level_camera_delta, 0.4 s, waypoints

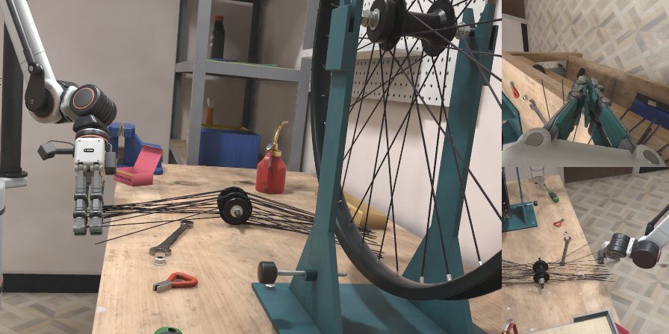R -271 279 943, 17 81 -57, -11 59 80, 5. Camera 275, 1 15 99, 100 -10 0

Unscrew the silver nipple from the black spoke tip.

R499500500500500500515
